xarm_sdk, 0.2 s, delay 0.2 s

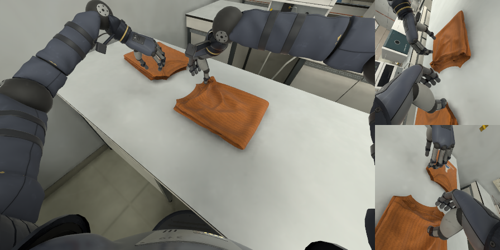R 614 3 139, 9 -11 -99, 76 65 -1, 55, tips 15 12 124, 21 82 125, 4 82 125, -13 82 122, -27 84 110. L 667 200 137, 32 -7 -95, 6 100 -5, 43, tips 15 -18 125, 21 -76 125, 4 -76 125, -13 -76 122, -28 -79 109. Base. Head 5 52. Camera 125 7 457, 61 5 -79, 9 -100 0
right.set_servo_cartesian([614.3, 3.4, 138.6, -179.6, 8.3, 130.8])
right.set_gripper_position(487)
right.move_thumb(15.0, 11.7, 124.3)
right.move_index(20.7, 81.7, 125.2)
right.move_middle(3.9, 81.8, 125.0)
right.move_ring(-12.6, 82.2, 121.8)
right.move_little(-27.2, 84.4, 109.6)
left.set_servo_cartesian([667.3, 199.9, 137.1, -176.9, 18.6, 177.5])
left.set_gripper_position(384)
left.move_thumb(14.9, -17.6, 124.5)
left.move_index(21.3, -75.6, 125.1)
left.move_middle(3.8, -76.3, 125.3)
left.move_ring(-12.9, -76.1, 122.0)
left.move_little(-27.5, -78.6, 109.3)
base.move(0.0, 0.0, 0.0)
head.move(5.1, 52.0)

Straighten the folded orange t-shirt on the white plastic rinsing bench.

right.set_servo_cartesian([666.5, -16.0, 134.0, -179.3, 13.9, 132.7])
right.set_gripper_position(489)
right.move_thumb(15.0, 11.5, 124.3)
right.move_index(20.7, 81.9, 125.2)
right.move_middle(4.0, 81.9, 124.9)
right.move_ring(-12.5, 82.4, 121.8)
right.move_little(-27.0, 83.7, 109.5)
left.set_servo_cartesian([639.2, 173.7, 129.1, -174.8, 20.8, 171.8])
left.set_gripper_position(385)
left.move_thumb(15.0, -17.4, 124.5)
left.move_index(21.3, -75.7, 125.1)
left.move_middle(3.8, -76.4, 125.3)
left.move_ring(-12.9, -76.2, 122.0)
left.move_little(-27.5, -78.8, 109.3)
head.move(5.0, 52.0)
